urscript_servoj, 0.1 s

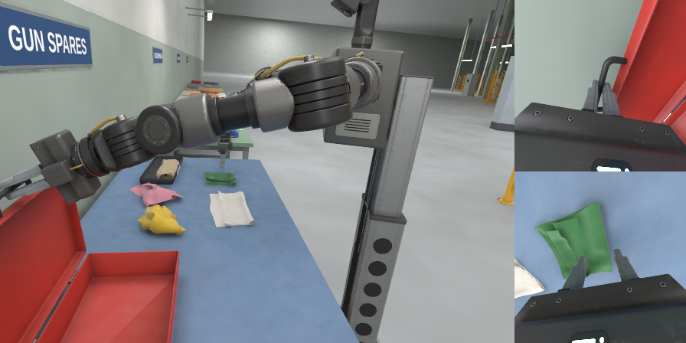R joints 86 31 -125 69 -53 9 -61, 587 -351 871, 0 1 -100, 23 -97 -1, 49. L joints 86 78 -103 80 -8 -20 11, 648 711 1130, 86 31 -40, -38 -13 -92, 10. Torso joints 846. Base. Camera 179 1122 1351, 15 -94 -32, -98 -18 7
servoj([1.4949, 0.5376, -2.1801, 1.2090, -0.9316, 0.1572, -1.0617]) # right
rq_move(141) # right
servoj([1.4969, 1.3638, -1.8047, 1.4020, -0.1476, -0.3437, 0.1950]) # left
rq_move(233) # left
set_torso([0.846])
set_base([0.000, 0.000, 0.0000])

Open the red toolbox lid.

servoj([1.4831, 1.3465, -1.8049, 1.3749, -0.1243, -0.3409, 0.2060]) # left
rq_move(254) # left
set_base([0.000, 0.000, -0.0001])
